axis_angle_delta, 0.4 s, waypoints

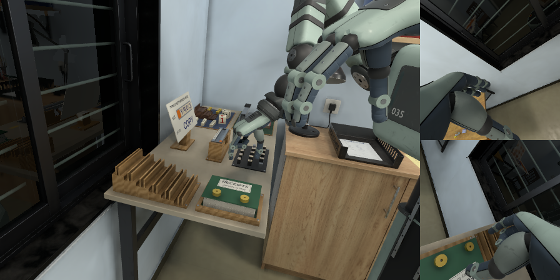R 455 -116 1010, 0 1 -100, 100 7 0, 40, tips 12 3 104, 12 75 105, 5 36 62, -9 34 55. L 492 242 1245, 0 0 -100, -100 0 0, 81, tips 13 10 103, 18 -89 104, 3 -89 105, -11 -90 102. Base. Camera 661 472 1315, -17 -90 -40, -98 15 8

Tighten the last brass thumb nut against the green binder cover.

done
